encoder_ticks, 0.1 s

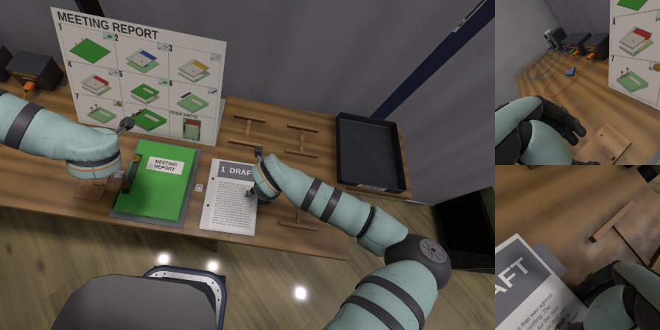R joints 63 65 -69 116 -139 99 -56, 428 -203 19, -1 54 -84, 2 -84 -54, 19, tips 13 22 104, 18 56 105, 3 51 105. L joints 116 49 -110 125 -136 113 -37, 433 177 137, 21 -4 -98, -18 -98 0, 31, tips 13 -17 104, 18 -61 106, 3 -61 105. Torso joints 222. Base. Camera 212 -136 679, 43 -5 -90, 12 -99 12
2762,2785,1264,3370,467,3174,1414,19,13,22,104,18,56,105,3,51,105,3363,2609,798,3468,498,3332,1627,31,13,-17,104,18,-61,106,3,-61,105,222,0,0,2048

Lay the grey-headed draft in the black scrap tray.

2757,2790,1269,3372,472,3168,1413,18,13,23,104,18,58,105,3,49,105,3363,2609,798,3468,498,3332,1627,32,13,-17,104,17,-61,105,3,-61,105,222,0,0,2048
